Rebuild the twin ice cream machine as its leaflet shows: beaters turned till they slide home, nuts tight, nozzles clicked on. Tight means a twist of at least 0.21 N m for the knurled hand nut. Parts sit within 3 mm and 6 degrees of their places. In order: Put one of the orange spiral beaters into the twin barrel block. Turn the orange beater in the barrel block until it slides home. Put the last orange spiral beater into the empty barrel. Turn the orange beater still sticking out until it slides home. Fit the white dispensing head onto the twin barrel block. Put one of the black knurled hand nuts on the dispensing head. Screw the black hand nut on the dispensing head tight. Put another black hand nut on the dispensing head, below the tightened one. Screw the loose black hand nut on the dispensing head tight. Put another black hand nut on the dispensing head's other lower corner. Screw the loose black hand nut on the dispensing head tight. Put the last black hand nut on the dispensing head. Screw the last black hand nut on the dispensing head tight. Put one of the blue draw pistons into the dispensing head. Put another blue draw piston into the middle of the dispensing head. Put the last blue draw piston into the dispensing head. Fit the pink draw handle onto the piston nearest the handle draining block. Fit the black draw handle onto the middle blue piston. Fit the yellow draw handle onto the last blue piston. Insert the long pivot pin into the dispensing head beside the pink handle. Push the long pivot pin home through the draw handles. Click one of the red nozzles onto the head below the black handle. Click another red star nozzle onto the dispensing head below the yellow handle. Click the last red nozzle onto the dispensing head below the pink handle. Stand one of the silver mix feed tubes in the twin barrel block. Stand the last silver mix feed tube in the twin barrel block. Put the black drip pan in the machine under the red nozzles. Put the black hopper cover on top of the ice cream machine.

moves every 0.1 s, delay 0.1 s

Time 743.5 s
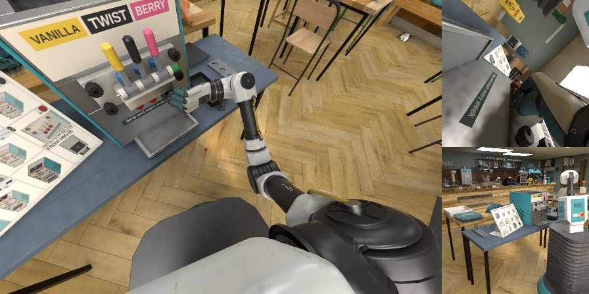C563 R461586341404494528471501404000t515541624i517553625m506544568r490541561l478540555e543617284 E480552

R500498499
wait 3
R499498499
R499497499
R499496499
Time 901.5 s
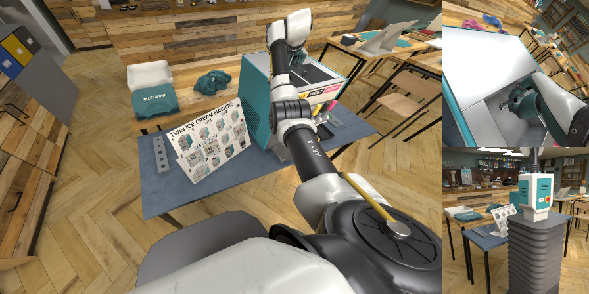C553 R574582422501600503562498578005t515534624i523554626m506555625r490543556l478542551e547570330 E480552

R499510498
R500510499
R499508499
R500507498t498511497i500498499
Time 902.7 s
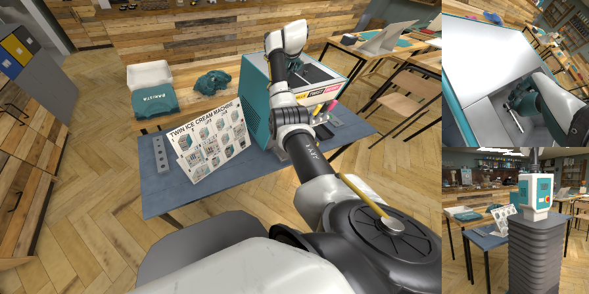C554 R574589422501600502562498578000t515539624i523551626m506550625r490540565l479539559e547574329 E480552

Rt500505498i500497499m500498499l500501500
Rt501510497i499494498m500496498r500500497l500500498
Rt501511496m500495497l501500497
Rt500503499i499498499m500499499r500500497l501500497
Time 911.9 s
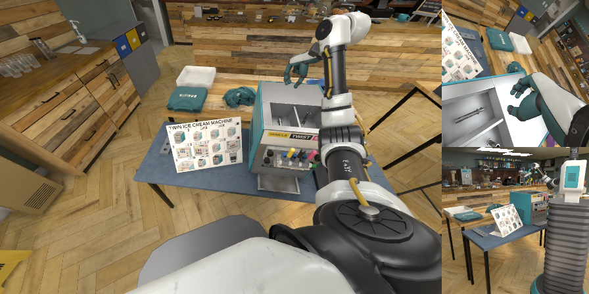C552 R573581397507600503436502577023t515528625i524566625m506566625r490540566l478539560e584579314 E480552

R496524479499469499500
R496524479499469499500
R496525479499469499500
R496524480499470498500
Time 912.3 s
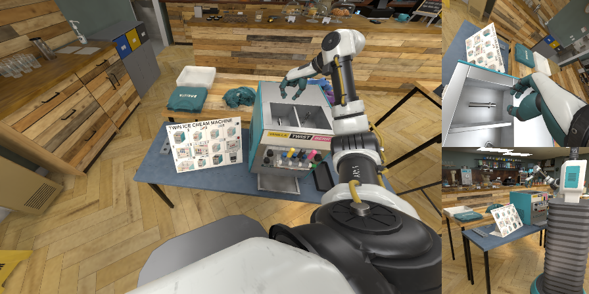C552 R571591389508600505410505543023t515528625i524566625m506566625r490540566l478539560e590580309 E480552

R497519483499475499500
R497513487499481499500
R498506492499490499500
hold
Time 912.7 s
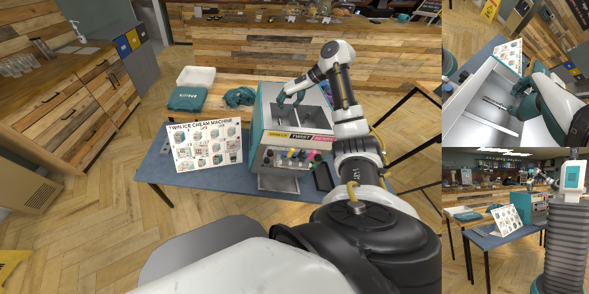C552 R571599384508599507401507513023t515528625i524566625m506566625r490540566l478539560e589581309 E480552

hold
hold
hold
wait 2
R499502498
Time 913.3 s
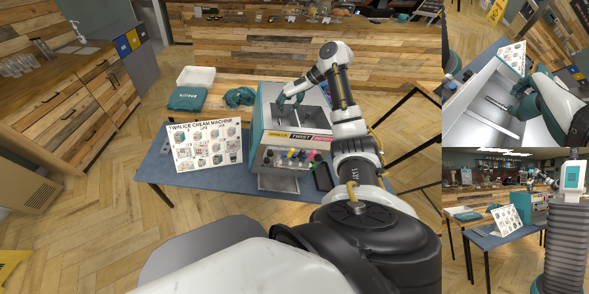C552 R570599383508599506401507512023t515528625i524566625m506566625r490540566l478539560e589581309 E480552

R499506498
R500512498
R500514498
R500516497
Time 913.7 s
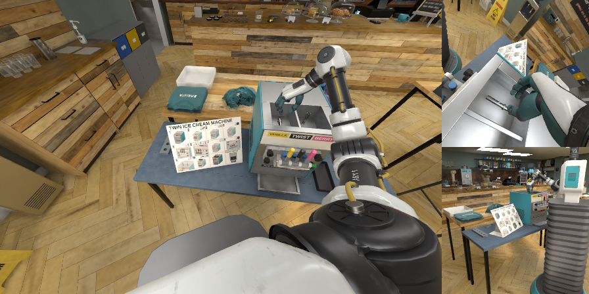C552 R571604383508599506401507512023t515528625i524566625m506566625r490540566l478539560e590583307 E480552

R499515498
R499515498
R499515499
R499515498
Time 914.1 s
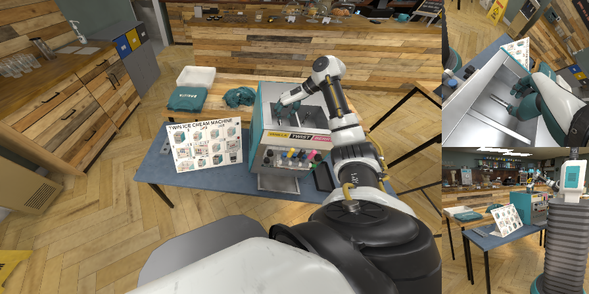C552 R571611383508599506401507512023t515528625i524566625m506566625r490540566l478539560e590585305 E480552

R499515499
R499512499
R499508498
R499503498
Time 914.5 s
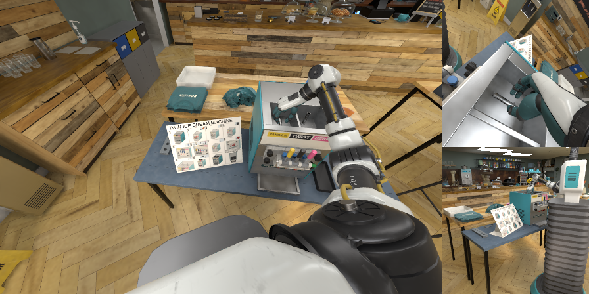C552 R571616383508600506401507512023t515528625i524566625m506566625r490540566l478539560e590587304 E480552

hold
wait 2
R499499499
R499501499
R499502499
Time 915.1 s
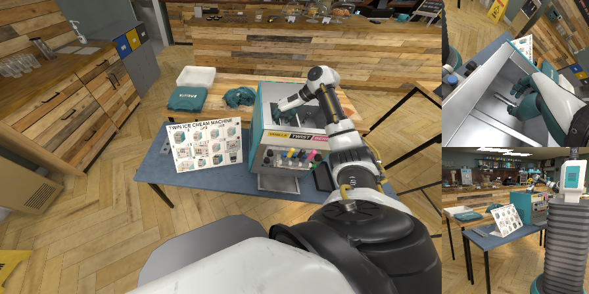C552 R571617383508599506401507512023t515528625i524566625m506566625r490540566l478539560e590588304 E480552

R500503498
R500503498
R499503499
R499503499
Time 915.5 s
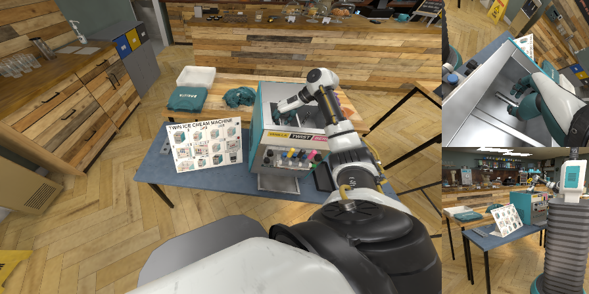C552 R571619383508599506401507512023t515528625i524566625m506566625r490540566l478539560e590588304 E480552

R499504499
R499504499
R499504499
R499503498
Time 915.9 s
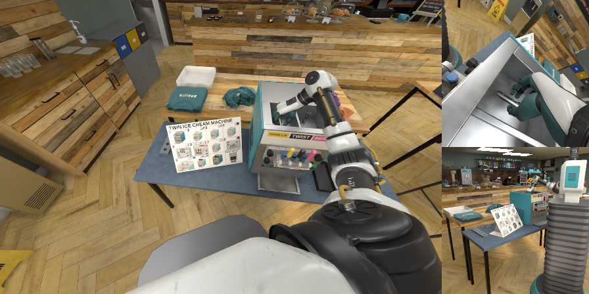C552 R571621383508599506401507512023t515528625i524566625m506566625r490540566l478539560e589589303 E480552

R499503498
R499502498
R499502499
hold
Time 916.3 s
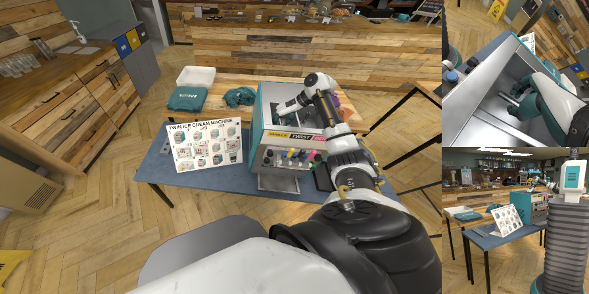C552 R571623383508599506401507512023t515528625i524566625m506566625r490540566l478539560e589590303 E480552

R499498499
hold
hold
hold
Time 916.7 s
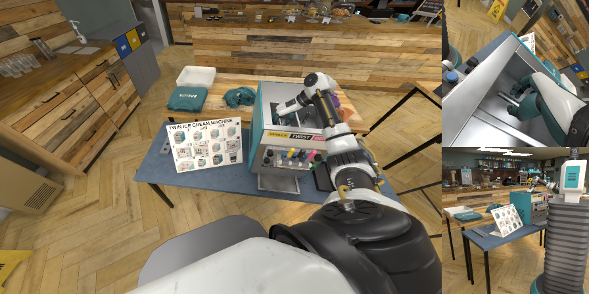C552 R571623383508599506401507512023t515528625i524566625m506566625r490540566l478539560e589590303 E480552

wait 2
Rt500505500i500496500m500496500
Rt500506500i500495500m500495500
Rt500506500i500495500m500495500
Rt500505500i500495500m500494500
Rt500505500i500495500m500494500
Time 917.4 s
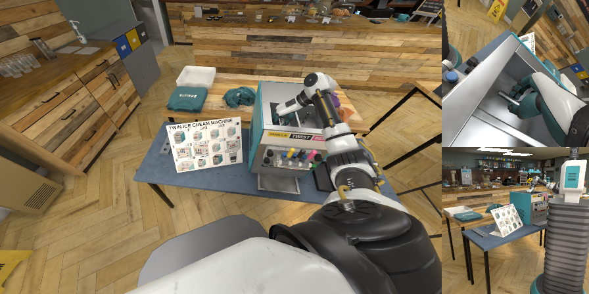C552 R571623383508599506401507512012t515533625i524561626m506561626r490540566l478539560e589590303 E480552

Rt500502499i500499499m500499499
Rt500507497i499498499m500498498l501500499
Rt501512495i499497498m499496497r500500497l501500497
Ri499495499
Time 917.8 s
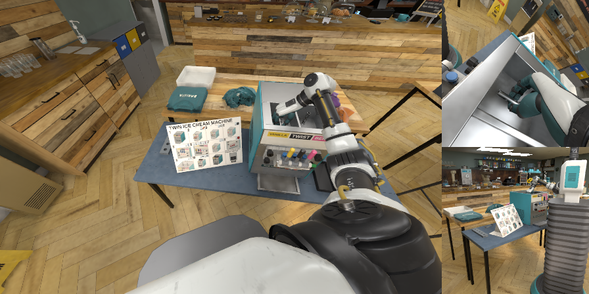C552 R571623383508599506401507512010t515534624i524560625m507560625r490540566l479539559e589590303 E480552

Rt501510497r500500497
Rr500500497l500500498
Ri499495498l500500498
Rm500495498r499500497l500500498
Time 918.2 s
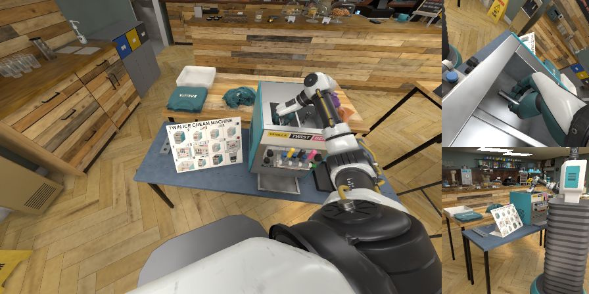C552 R571623383508599506401507512010t515535624i524560626m506560625r491540561l479540556e589590303 E480552

Rr499500497l501501498
hold
R500497498r500501498l500501498
R500495498
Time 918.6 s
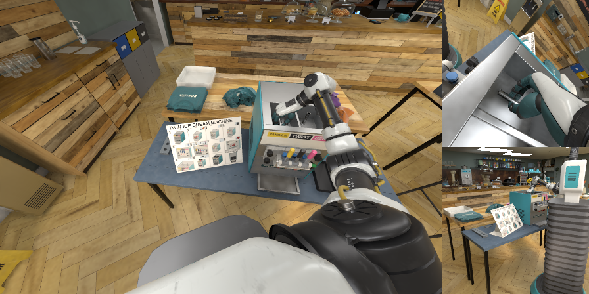C552 R571623383508599506401507512009t515535624i524560625m506559625r490540558l479541553e589590303 E480552

R499493499
R499491499t500509497r500501499l500501498
R499489499
R499486499
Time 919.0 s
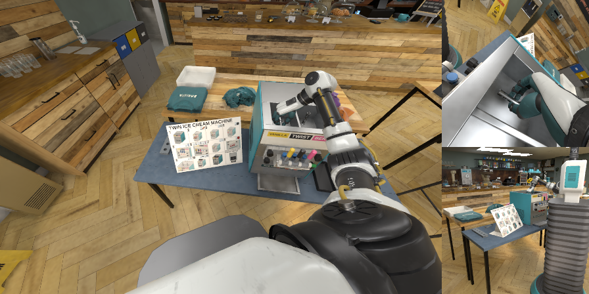C552 R571620383508599506401507512010t515535624i524560625m506559625r490541557l478542551e590589303 E480552

R499483499r500501499
R499481498
R499480498
R499480498
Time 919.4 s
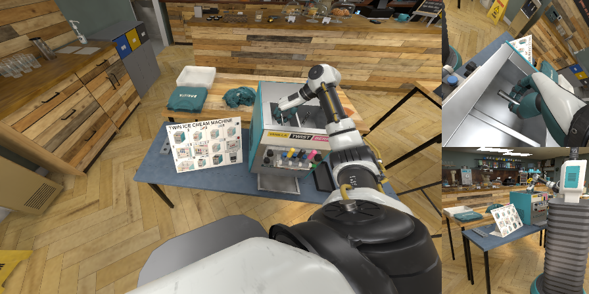C552 R571614383508599506401507512010t515535624i524560625m506559625r490542556l478542551e590586304 E480552

R499479499
R499479499
R499480499
R499480498
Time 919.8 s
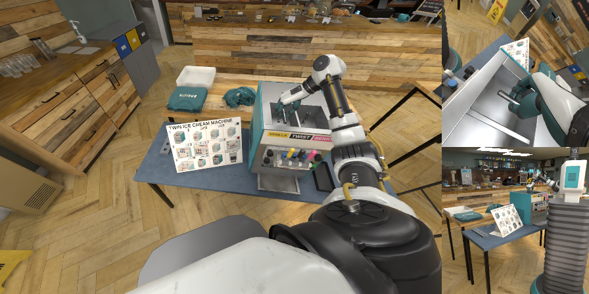C552 R571606383508599506401507512010t515535624i524559625m506559625r490542556l478542551e590584306 E480552

R499480498
R500481498
R500484499
R499488499
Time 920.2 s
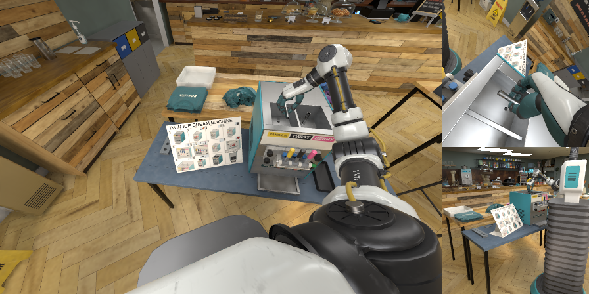C552 R571599383508599506401507512010t515535624i524559625m506559625r490542556l478542551e590581308 E480552

hold
hold
hold
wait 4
R497498502500503501500
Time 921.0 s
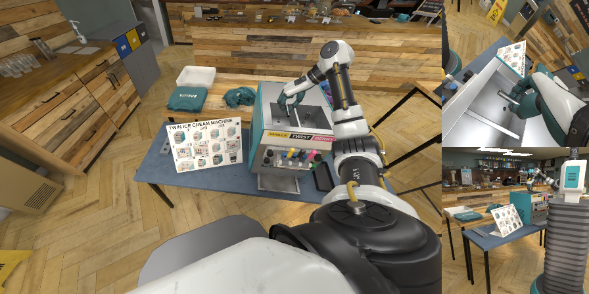C552 R571598383508599506401507512010t515535624i524559625m506559625r490542556l478542551e590581308 E480552

R495498507500507501500
R492498512500511501500
R489498516501514501500
R488498518501516501500
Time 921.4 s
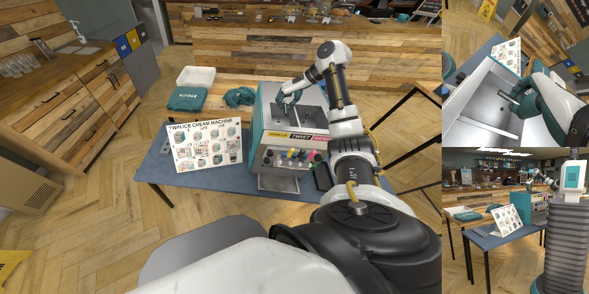C552 R568598388507600505403506525010t515535624i524559625m506559625r490542556l478542551e586582311 E480552

R488498519501517501500
R488498519500517501500
R488497518500517501500
R488497518501517501500
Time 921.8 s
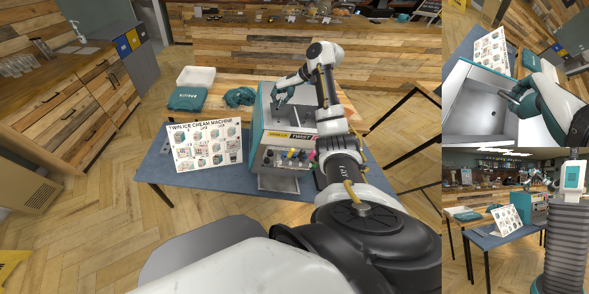C552 R564598396506600503412504547010t515535624i524559625m506559625r490542556l478542551e579584315 E480552

R488497518501517501500
R489498518501517501500
R488498518501517501500
R488498518501516501500
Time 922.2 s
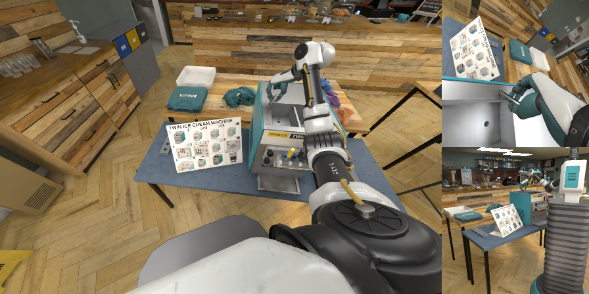C552 R559598404505600502425502567010t515535624i524559625m506559625r490542556l478542551e571586318 E480552

R488498518500516501500
R488497518500517501500
R488498518501517501500
R488498518501517501500
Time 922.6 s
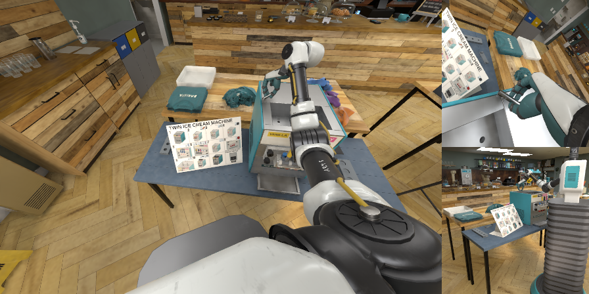C552 R555598411503600501443501582010t515535624i524559625m506559625r490542556l478542551e562586322 E480552

R489497517501516501500
R491497514501514501500
R493497510501510500500
R496498504
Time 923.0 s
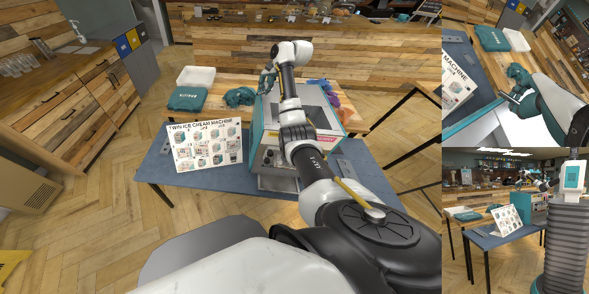C552 R552598418502600501459500591010t515535624i524559625m506559625r490542556l478542551e555584325 E480552

R498497501500502500500
hold
R499498498
hold
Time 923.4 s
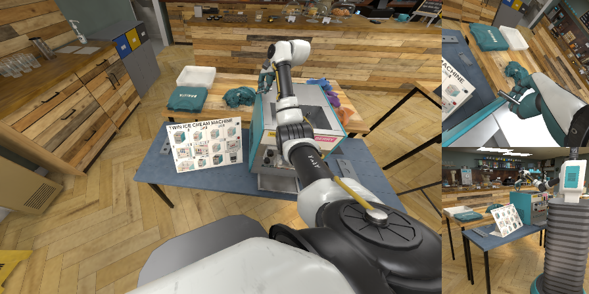C552 R551598418502600501461500592010t515535624i524559625m506559625r490542556l478542551e553584325 E480552

hold
hold
R499501499501500499500
R500503499501500498500
R500505499501500497500
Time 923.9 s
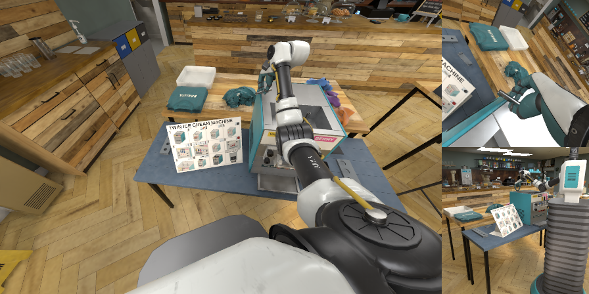C552 R551599419503600502461500592010t515535624i524559625m506559625r490542556l478542551e553585325 E480552

R500504499
R500503498501500499500
R500500498
hold
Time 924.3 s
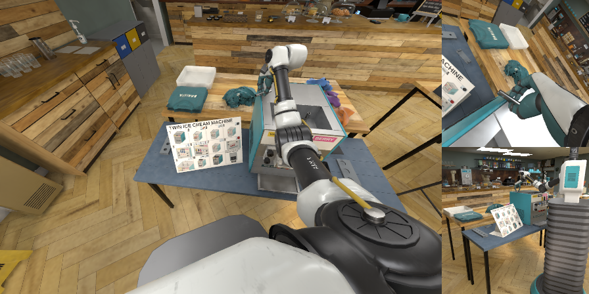C552 R552601419505600503461500592010t515535624i524559625m506559625r490542556l478542551e553586324 E480552

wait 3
R499499498
hold
R499500498
hold
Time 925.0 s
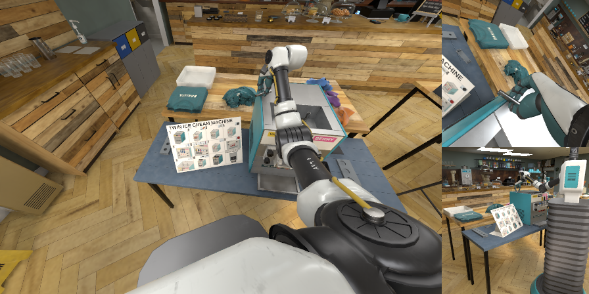C552 R551601419505600503461500592010t515535624i524559625m506559625r490542556l478542551e553586324 E480552

R499500499
hold
R499500498
hold
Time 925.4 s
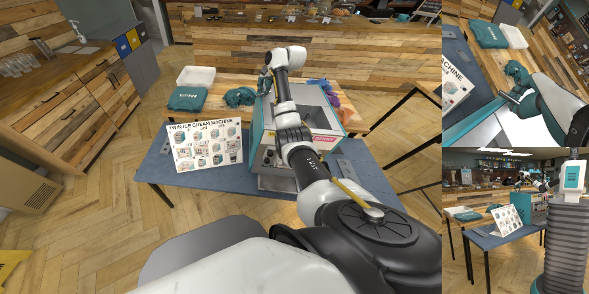C552 R551602419505600503461500592010t515535624i524559625m506559625r490542556l478542551e553587324 E480552

R500500498
hold
R500500498
R499498498
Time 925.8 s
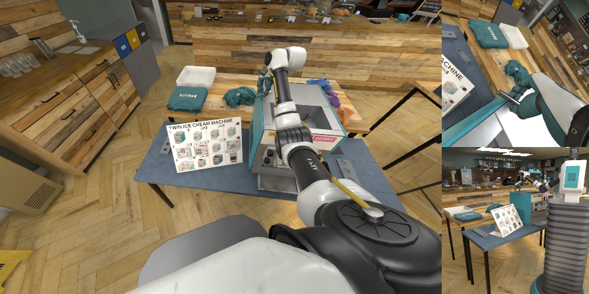C552 R552603419505600503461499592010t515535624i524559625m506559625r490542556l478542551e554587324 E480552

hold
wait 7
Rt501504499i500497499m500497499
R500497498t501500500i500499500m500499500
Rt500498500i500502500m500502500
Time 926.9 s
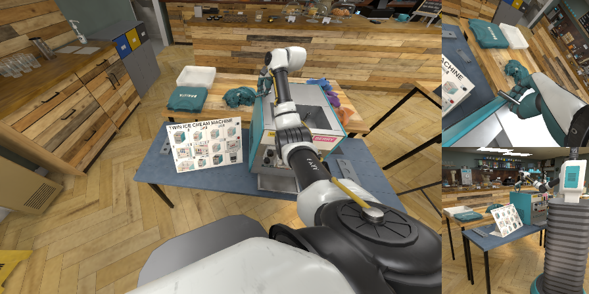C552 R551603419505600503461500592010t515534624i524559625m506559625r490542556l478542551e553587324 E480552

Rt500496500i500505500m500505500
R499497499t500494500i500508500m500508500r500499502l500499501
R499496499t500494500i500506500m500506500r500497503l501498505
Rr500499506l500499504
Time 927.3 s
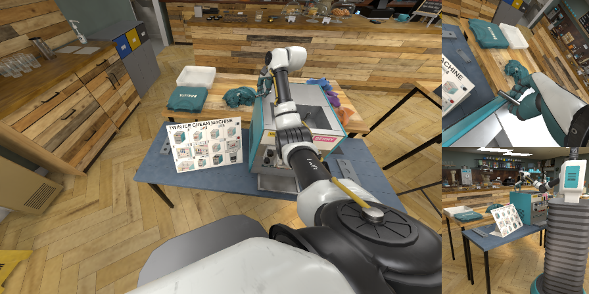C552 R552602419505600503461500592022t515529624i524566625m506566625r490541557l478541551e553586324 E480552

Rr500499504l501498504
Rr500500503l500499504
Rr500500502l501499504
Rr500500502
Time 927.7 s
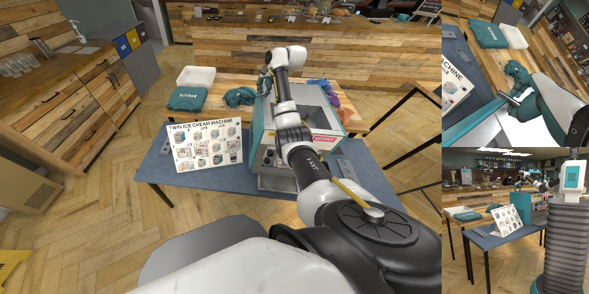C552 R551602419505600503461500592026t515526624i524567625m506567625r490540562l479539557e553586324 E480552

Rr500500502
Rr500500502l500500501
hold
Rr500500501
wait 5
R500494498
R500490499
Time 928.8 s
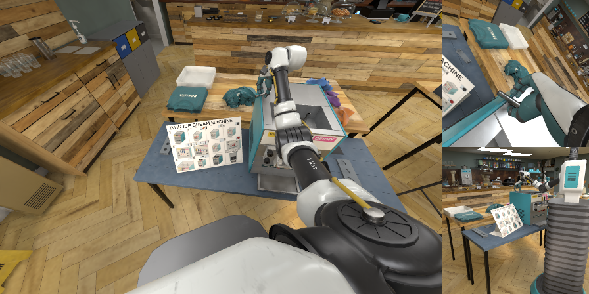C552 R551602419505600503461500592026t515526624i524567625m506567625r490540565l479539560e553586324 E480552

R499484499500500499500
R497482499500499497500
R491486499499494488500
R484494499498489479500
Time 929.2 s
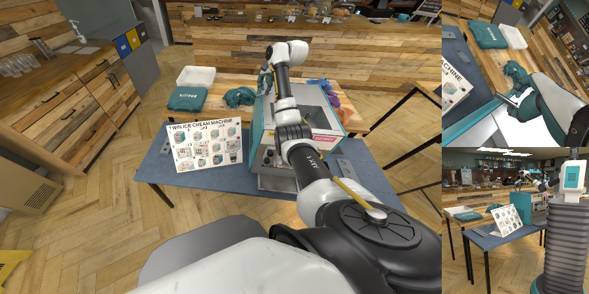C552 R551597419508600503460501592026t515526624i524567625m506567625r490540565l479539560e550583326 E480552

R478500499497485473500
R478502498497484472500
R480502497497484471500
R481502497497485471500
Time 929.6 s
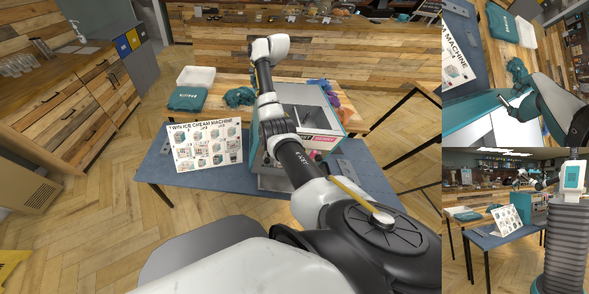C552 R545597419542591504446521582026t515526624i524567625m506567625r490540565l479539560e535581328 E480552

R482503496497485471500
R483504496496485471500
R484505495496485471500
R486505494496486471500
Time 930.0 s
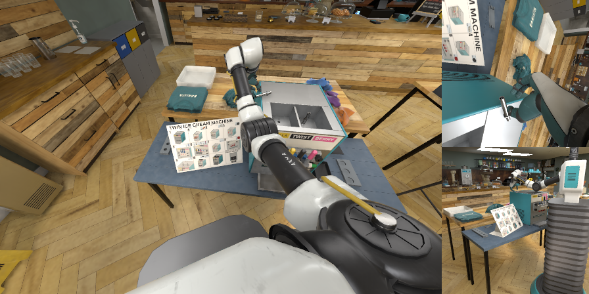C552 R540598419573568512444547568026t515526624i524567625m506567625r490540565l479539560e522582326 E480552

R488507491496486471500
R490508489496487470500
R492510488497488470500
R494512487497489470500
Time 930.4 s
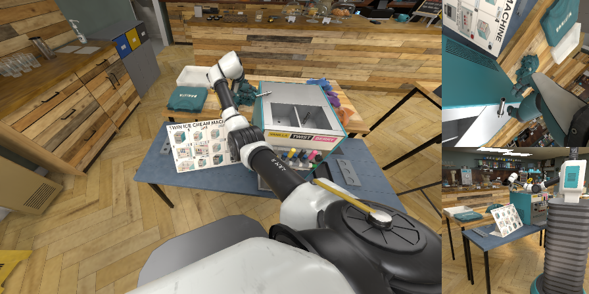C552 R536600416590535525457571555026t515526624i524567625m506567625r490540565l479539560e515589320 E480552

R497511487497490473500
R499510489498492477500
R500506492499494483500
R499505494499496488500
